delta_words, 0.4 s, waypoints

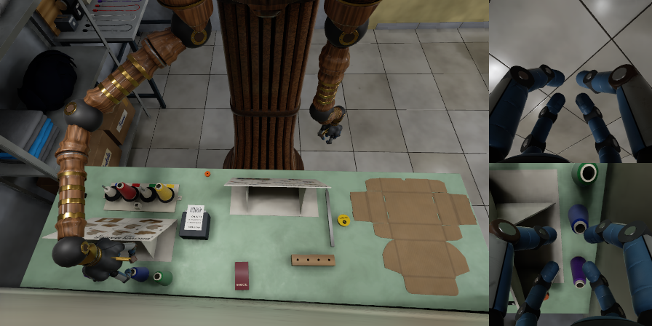R -497 982 114, 1 100 1, -74 1 -67, 58, tips 0 -39 178, 38 0 178, 0 39 179, -39 0 179. L 501 1549 992, 0 100 0, -100 0 6, 29, tips 0 24 178, 25 0 179, 0 -25 179, -25 0 179. Base. Camera 1975, -4 89 46, 100 5 0

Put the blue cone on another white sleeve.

R left 12 down 142 near 22 tipaway 0 open 1t500500500i501500500m500500500r500500500 L right 0 open 1t500501500i500500500r500500500 B500500500
